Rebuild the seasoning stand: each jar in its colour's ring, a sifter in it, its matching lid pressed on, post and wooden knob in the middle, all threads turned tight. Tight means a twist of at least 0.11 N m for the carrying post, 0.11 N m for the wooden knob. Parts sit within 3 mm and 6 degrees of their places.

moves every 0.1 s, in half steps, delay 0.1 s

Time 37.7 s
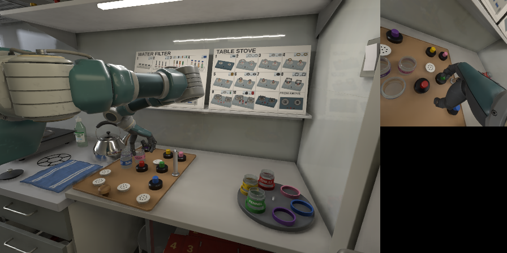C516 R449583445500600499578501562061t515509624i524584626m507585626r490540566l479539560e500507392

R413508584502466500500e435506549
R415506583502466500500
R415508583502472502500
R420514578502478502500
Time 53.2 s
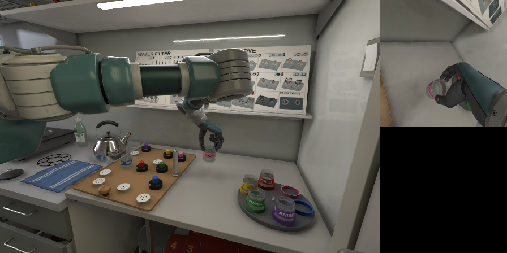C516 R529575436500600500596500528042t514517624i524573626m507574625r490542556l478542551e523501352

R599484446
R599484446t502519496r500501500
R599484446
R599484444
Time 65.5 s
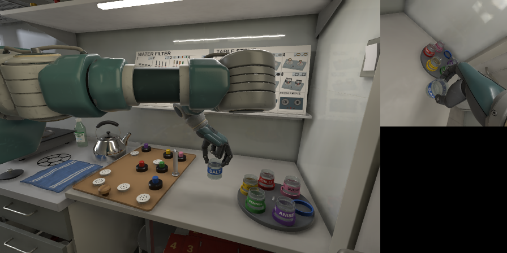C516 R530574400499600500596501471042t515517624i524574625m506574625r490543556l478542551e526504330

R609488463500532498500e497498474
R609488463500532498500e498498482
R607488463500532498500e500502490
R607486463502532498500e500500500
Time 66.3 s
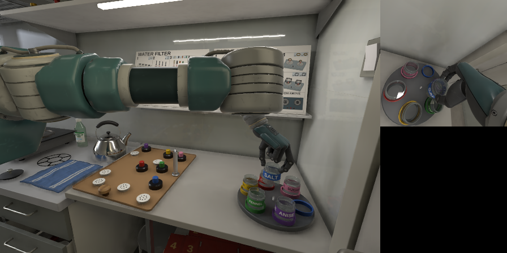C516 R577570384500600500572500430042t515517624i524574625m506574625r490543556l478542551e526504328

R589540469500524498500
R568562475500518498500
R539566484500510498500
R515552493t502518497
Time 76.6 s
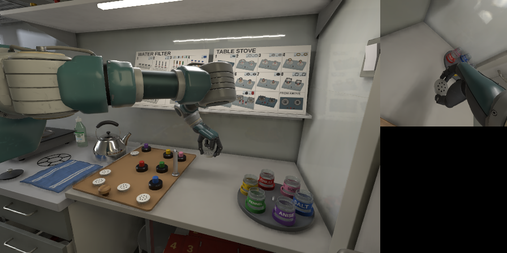C516 R530582434500600500595500467043t515517624i524574625m506574625r490541558l478542553e519507364

R591496436500524498500
R590496432500524498500
R588496430500526500500
R585496427500526500500
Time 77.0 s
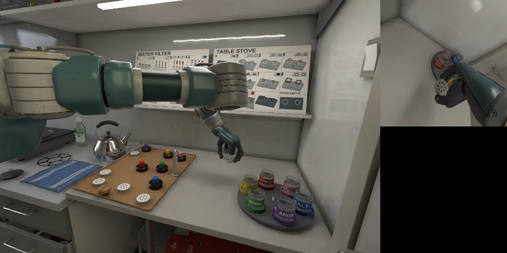C516 R549581420500600500587500451043t515517624i524574625m506574625r490541558l478542553e523507353

R582496425500526500500
R582496423500524498500
R582496421500526498500
R582496421500526498500
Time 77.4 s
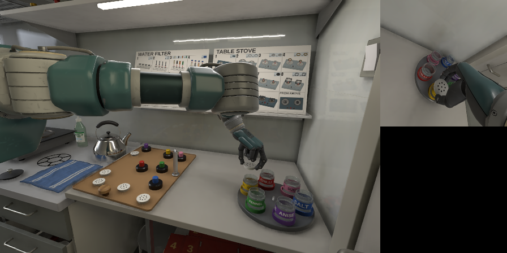C516 R566581405500600500577500437043t515517624i524574625m506574625r490541558l478542553e525508344

R582496423500526500500
R582498423500524500500
R582498423500524498500
R580502424500520498500
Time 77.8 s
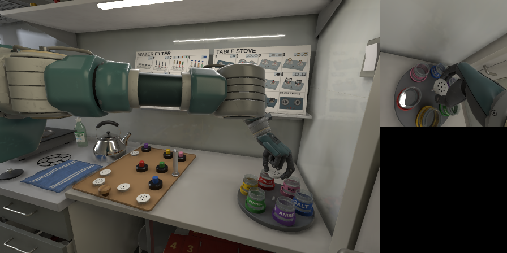C516 R583581390500600500565500424043t515517624i524574625m506574625r490541558l478542553e526509339

R575506429500516498500e500490508
R556514445e499492516
R536510466502504498500e499498513
R513510483
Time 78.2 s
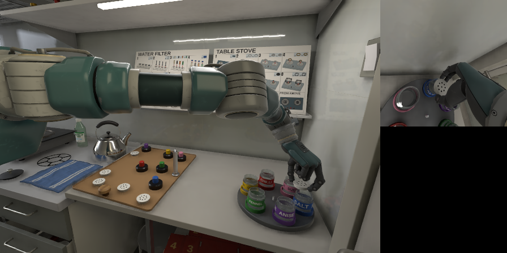C516 R595583379500600500560500420043t515517624i524574625m506574625r490541558l478542553e526508339

R502504491
hold
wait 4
R493498497
hold
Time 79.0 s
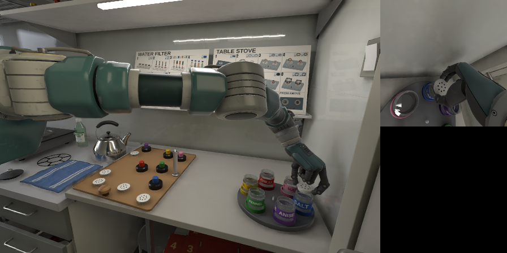C516 R596584378500600500559500419043t515517624i524574625m506574625r490541558l478542553e526508340

hold
hold
R497502495510500508500
R498506492517500513500
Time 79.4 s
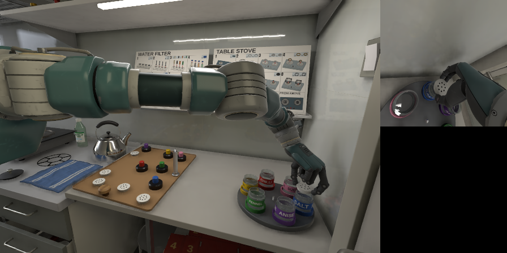C516 R596584378500600500559500419043t515517624i524574625m506574625r490541558l478542553e526508339

R500508490515500511500
R497508495
R497506496498500498500
R498502498495500495500
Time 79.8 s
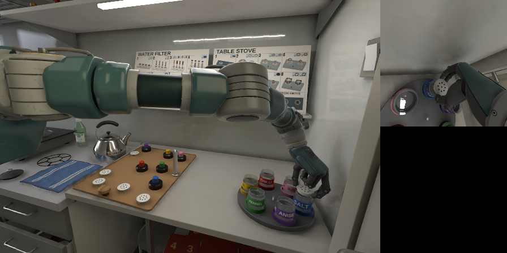C516 R596586377494599508559511420043t515517624i524574625m506574625r490541558l478542553e526509337

R496500499488500490500
R492502502485500487500
R493502504488500490500
hold
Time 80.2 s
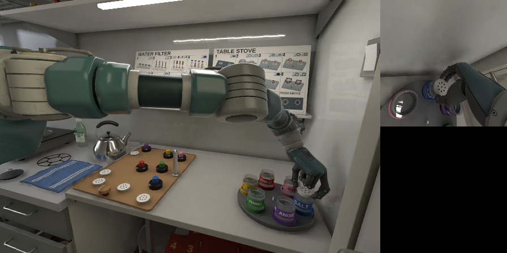C516 R596587377499600501559502420042t515517624i524574625m506574625r490541558l478542553e526509339

hold
hold
R497496496t500504500i499498500m500498500
Rt500501500i500500501m500499500
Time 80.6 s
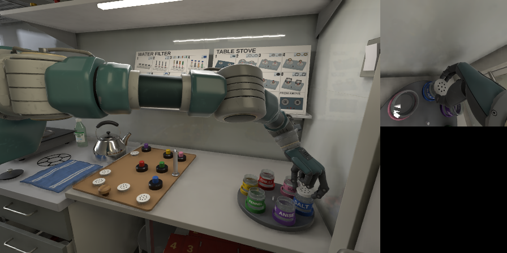C516 R596587377501600499559499419042t515517624i524574625m506574625r490541558l478542553e525510340

R496494499t500499500i500501500m500501500
R496490499t500499500i500502500m500502500
R496478499t500498500i500502500m500503500
R496468499502500502500t500497500i500503500m500503500
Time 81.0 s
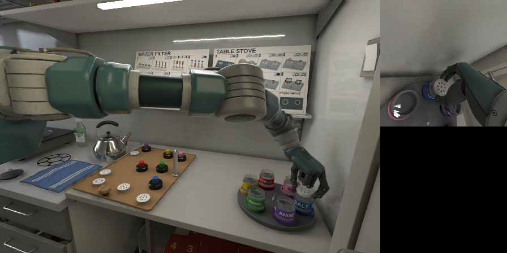C516 R596587377501600499559499419046t515515625i524576626m506576626r490541558l478542553e526509340

R491470504t500494500i500507500m500507500r500500502l500499502
R484480514t500496500r500498503l500500503
R474492530r500499506l501498504
R466500542l500499503
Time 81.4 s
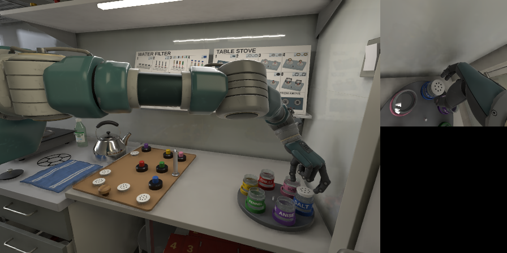C516 R594581379500600500559500419058t515510625i524583626m506583626r490540561l478541555e526508339

R470510533r500501503
R483516516r500500502l500500502
R492520502r500500502
R497520496
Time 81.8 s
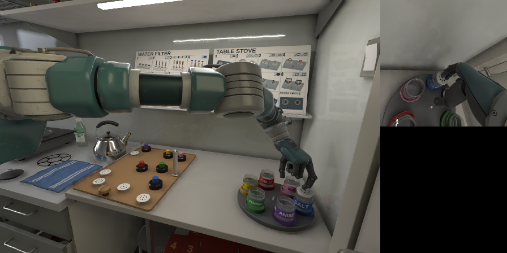C516 R590584385500600500559500420059t515510625i524583626m506583626r490540565l478540558e525509342

R497520496e497506517
R496522499i500500499l501499501
R496518499
hold
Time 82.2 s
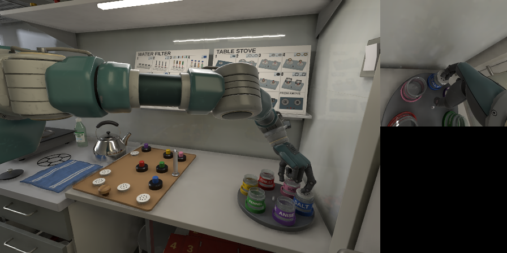C516 R590587385501600500559499419059t515510625i524584625m506583625r490540566l478539559e525509344

hold
R498500498
R496490499
R490476500
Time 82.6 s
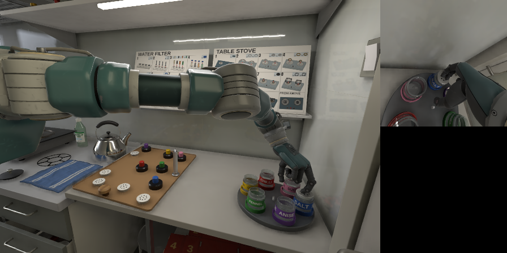C516 R590587385500600499559499419059t515510625i524583625m506584625r490540566l479539560e525509344

R478462501
R445456512500494500500
R414462520500486500500
R394480529500476500500
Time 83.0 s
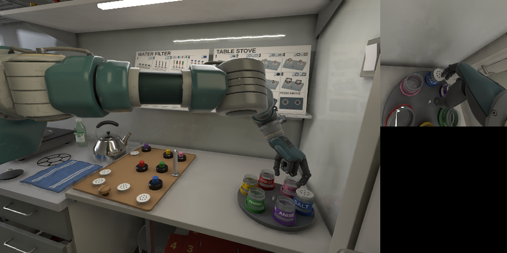C516 R581580388500600500563500422059t515510625i524583625m506584626r490540566l479539560e526506337

R387496528500470502500
R386508530500468502500
R386510530500468502500
R384512531500466500500
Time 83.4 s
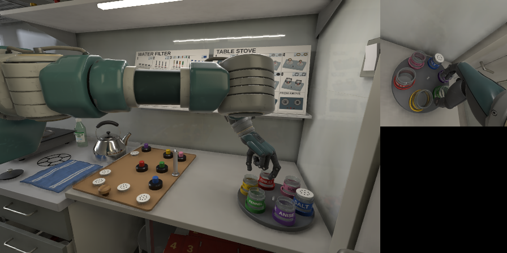C516 R562580393500600500576500435059t515510625i524583625m506584626r490540566l479539560e526506332

R386512530500466500500
R386512530500466502500
R386512530500468502500
R386512530500468502500
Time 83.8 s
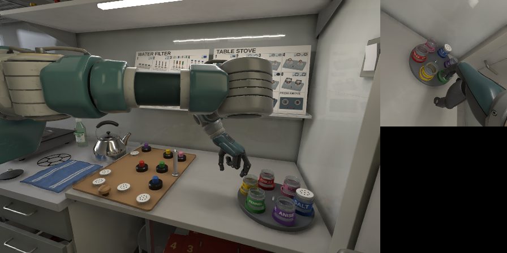C516 R536583401500600500590500457059t515510625i524583625m506584626r490540566l479539560e526507334

R386510530500468500500
R386510530500466500500
R386510530500466502500e490480570
R388512530500466502500e487478574
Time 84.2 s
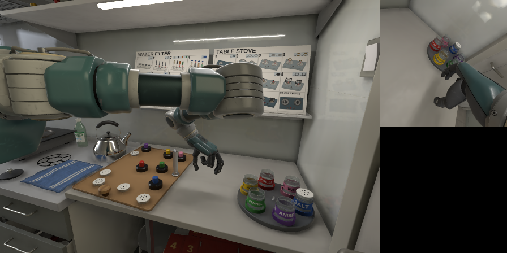C516 R514585407500600500598500479059t515510625i524583625m506584626r490540566l479539560e525508345

R388510532500468500500e482488577
R387512528498468500500e477508576
R388510530500466500500e470512580
R386512530500466502500e466510581
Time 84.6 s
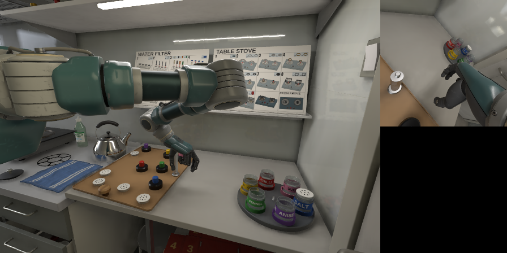C516 R492587414501600500600499502059t515510625i524583625m506584626r490540566l479539560e520507362

R386512530500466502500
R386510530500468500500
R388512530500468500500e448520581
R388512530500466500500e441514580
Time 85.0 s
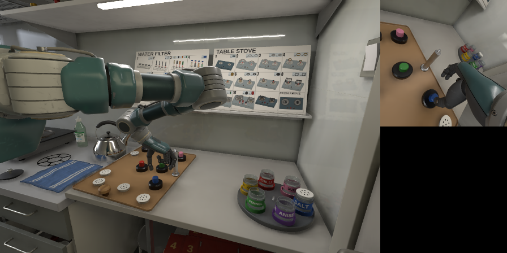C516 R469590421500600500597500525059t515510625i524583625m506584626r490540566l479539560e511510379

R388510530500466502500e436512575
R386510530500466502500e429514572
R386510532500468502500e428514566
R388512532500466500500e423518561
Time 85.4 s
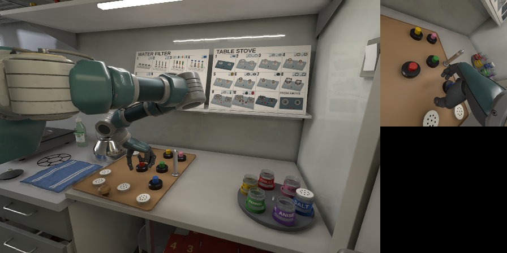C516 R447592427500600500588500547059t515510625i524583625m506584626r490540566l479539560e497513395

R388510530500466500500e422514555
R387512528500466500500e421516549
R388512530502468500500e418512546
R390518529502474502500e416522538
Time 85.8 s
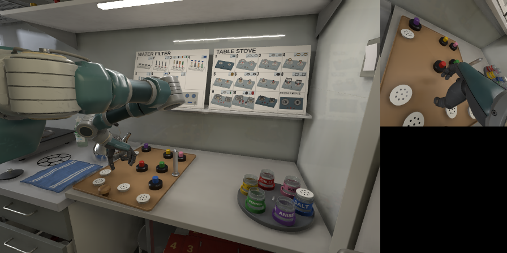C516 R424595434500600500575500566059t515510625i524583625m506584626r490540566l479539560e480516405

R396522528500480502500e417522532
R421524521
R448524513500496500500
R477516505
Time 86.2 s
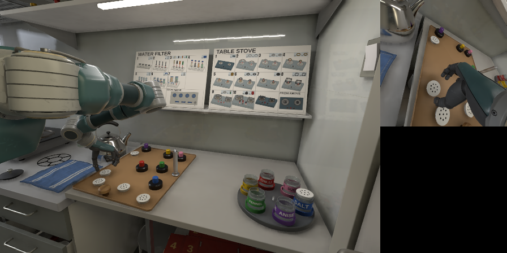C516 R409599439500600499569500572059t515510625i524583625m506584626r490540566l479539560e468519410

hold
hold
hold
hold
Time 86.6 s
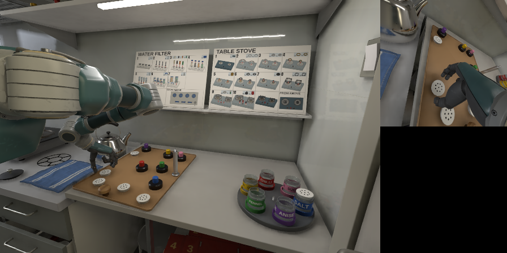C516 R407600439500600500569500572059t515510625i524583625m506584626r490540566l479539560e465521411

hold
hold
R500500500
R502500500
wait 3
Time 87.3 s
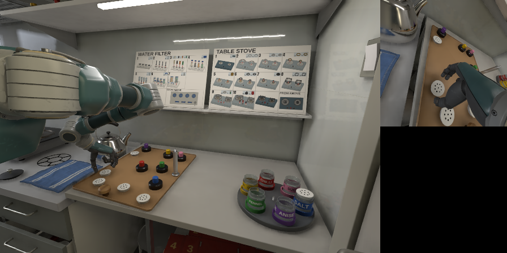C516 R408600439500600500569500572059t515510625i524583625m506584626r490540566l479539560e466521411

R498514498t500503500i500496501m500497500
R496528499t500505500i500494501m500495500
R495528497i500495500m500495500
R497518496t500504500i500495500m500495500
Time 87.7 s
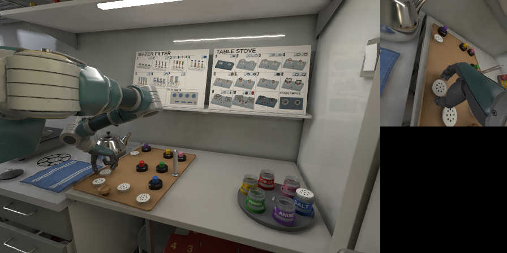C516 R408604439500600500569500572051t515513625i524579626m506580626r490540566l479539560e465523410

R498508498t500504500i500494500m500495500
Rt500504500m500495500
Rt500499500i500499500m500494500
Rt500502499i500498499m500499499
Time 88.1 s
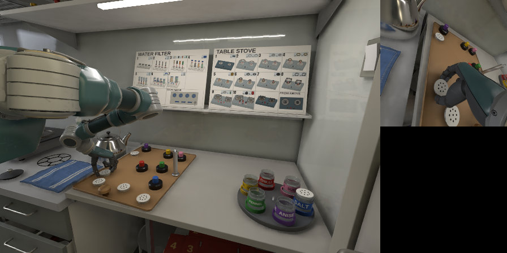C516 R407606439500600500569500572044t515515625i524574626m506574626r490540566l479539560e465525410

Rt500508499i499496499m500498499r500500498l500500499
R500498498t500510499r500500497l501500497
R500490498m500497499r500500497
R505480497i500495499r500500497l501501497
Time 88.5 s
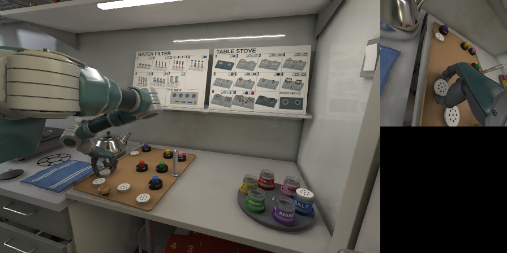C516 R407605439500600500569500572043t515516624i524574625m506574625r490540564l479539558e465525410

R527464492r500500497e530468498
R554454485500502500500r500500497l500500498e557456490
R583456476500504500500t501508499i499496500r500500497l500500498e579456477
R599466473500508500500e591464465
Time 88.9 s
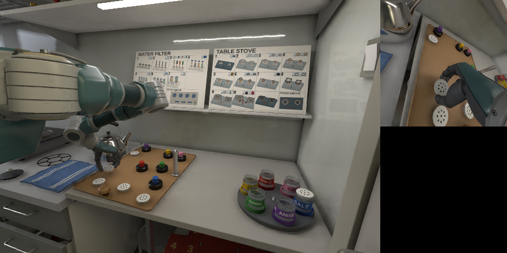C516 R417597437500600500570500572042t515516624i524573625m506574625r490540560l479539554e475517408

R608478471500510500500
R608486471500510500500r500501499l500501499
R608488469500508498500e593476437
R608488471500510498500e588472432
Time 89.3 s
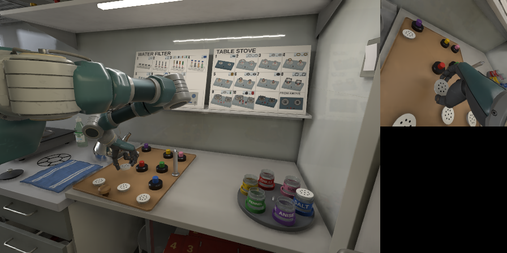C516 R437594432499600500574500567042t515517624i524573626m506574625r490540559l478540553e489513400

R608488471500510498500r500501499l500501499e584472425
R608490471500510500500e582474415
R608486471500510500500e575472411
R608488469500510498500e570476404
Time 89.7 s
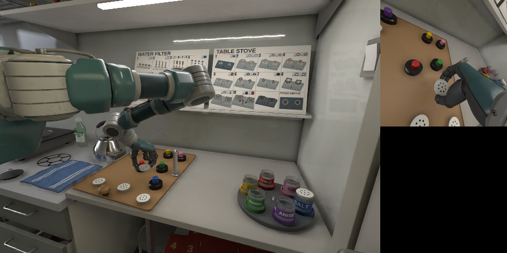C516 R462591425499600500579500562042t515517624i524573626m506574625r490541558l478541552e510507380

R606488471500510498500
R606490471500510500500e561502383
R608488471500510500500
R608488471500510498500
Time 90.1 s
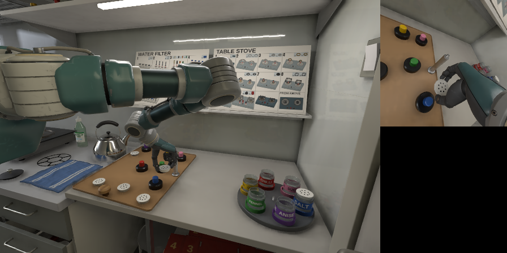C516 R481590420499600500582500557042t515517624i524573626m506574625r490542558l478541552e519505364

R607486475500510498500
R608488477500510500500e524508391
R610488479500510500500
R612488476500510498500
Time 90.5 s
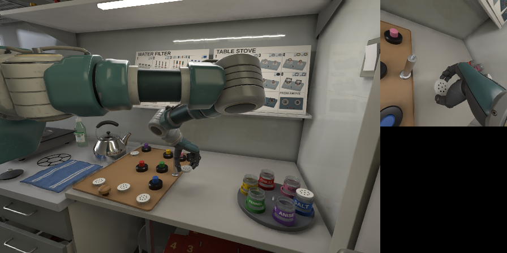C516 R506587414499600500586501550042t515517624i524573626m506574625r490542558l478541552e526506336

R610486481502510498500
R611488483502510500500
R611488483502510500500
R611488483500510498500
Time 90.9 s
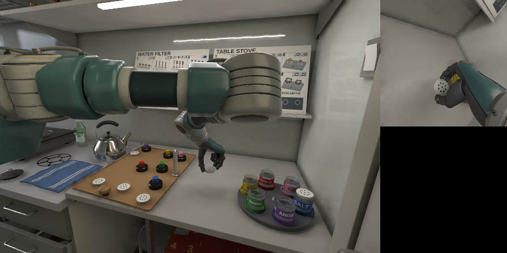C516 R529585410500600500590500544042t515517624i524573626m506574625r490542558l478541552e526507323

R611486483500510498500
R609486483500510500500
R610488481500510500500
R610488481502508498500
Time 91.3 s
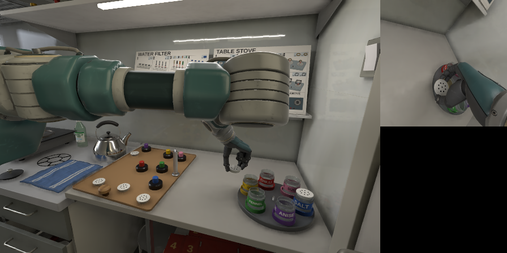C516 R552582406499600500592501538042t515517624i524573626m506574625r490542558l478541552e525507317

R611486483502510498500
R609486483502510498500e503492514
R609488485500510498500
R609490483500508498500
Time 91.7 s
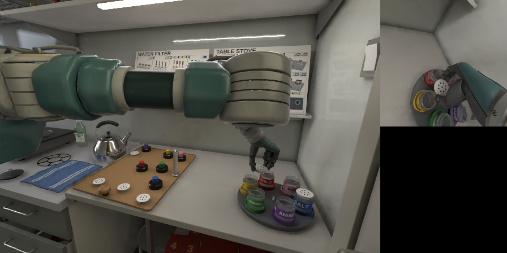C516 R575580403500600500595500532042t515517624i524573626m506574625r490542558l478541552e525506319

R609498483500508500500
R603504482
R575516486502504498500
R541524491
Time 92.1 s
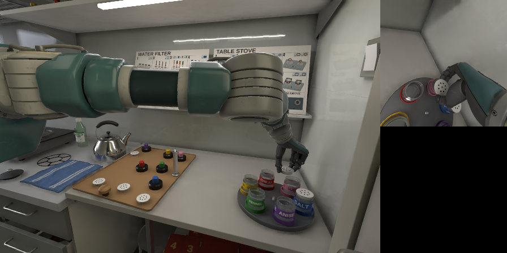C516 R595582399499600500596501528042t515517624i524573626m506574625r490542558l478541552e526507327

R513518495
hold
hold
hold
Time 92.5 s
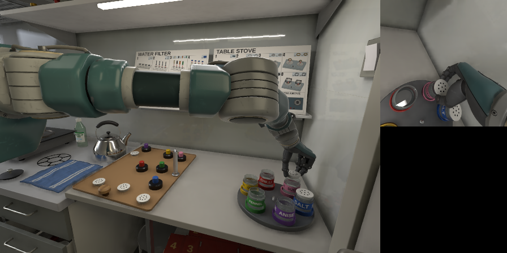C516 R598584399500600500596500528042t515517624i524573626m506574625r490542558l478541552e526508328

hold
hold
R494498499
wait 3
R502502498497500513500
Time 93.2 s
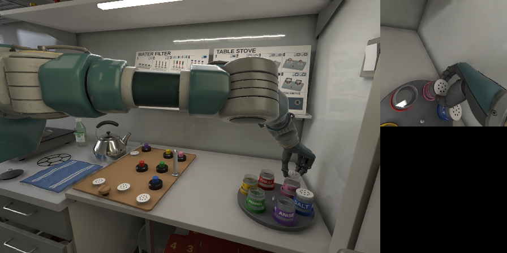C516 R597584399500600500596500528042t515517624i524573626m506574625r490542558l478541552e526508328

R506508499495500524500
R504510501496500519500
R500508502
R497504496500500498500
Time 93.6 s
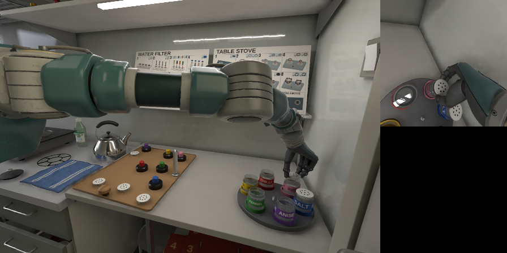C516 R598586399489599498595511528042t515517624i524573626m506574625r490542558l478541552e526509334

R499500496502500491500
R495502497505500485500
R493502495506500480500
R491502498505500487500
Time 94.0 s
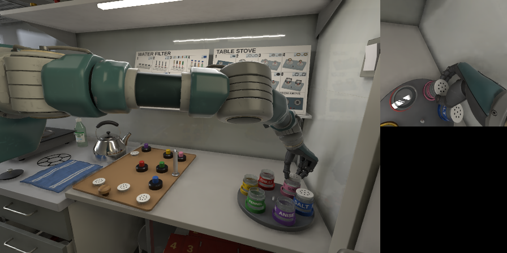C516 R599587399494600499596506528042t515516624i524573626m506574625r490542558l478541552e526509333

R493500497503500493500
R496500499
hold
hold
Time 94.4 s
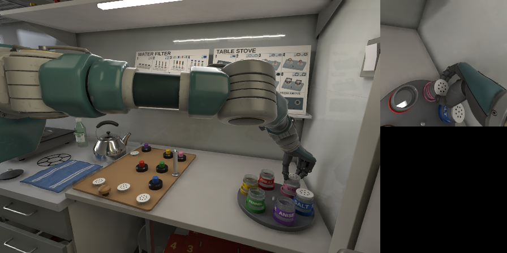C516 R598587399500600501596499528043t515516624i524573626m506574625r490542558l478541552e526509330

R498498498t501504500i500498500m500499500
R498496498t499500500i500499500m500499500
R496494499t500499500i500501500m500501500
R496490499t500499500i500502500m500502500
R496478499498500500500t500498500i500503500m500503500
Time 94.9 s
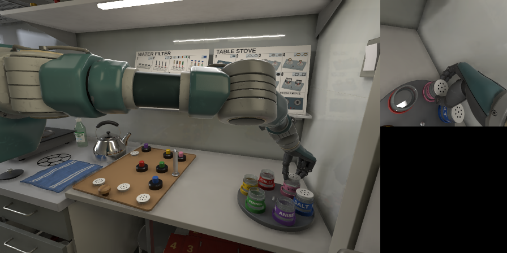C516 R598587399500600501596499528045t515514625i524574626m506575625r490542558l478541552e526508330

R493468497t500497500i500503500m500503500
R487468497t500495500i500508500m500507500r500500502l500499502
R476478493t500497500r500500504l501497503
R458492486r500499503l501498503
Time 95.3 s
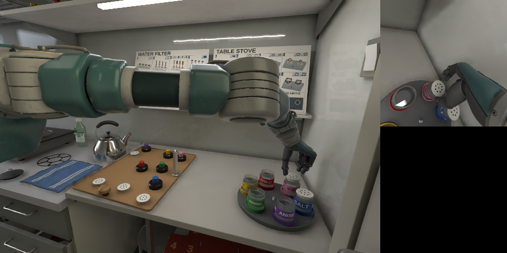C516 R597582399500600500596500528057t515510625i524582626m506582625r490541560l478540554e526507326

R447500481r500500502l501499503
R458508484r500500502
R476516491l500500502
R489522496r500500502l500500502
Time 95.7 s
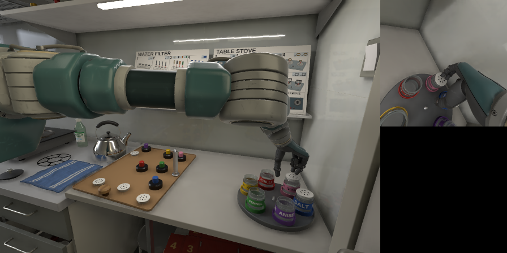C516 R589583396500600500596500528058t515510625i524583626m506583625r490541563l479539557e525507320

R494524499r500500502
R498522498l500500502
R497522496r500500502
R497516496r500499501
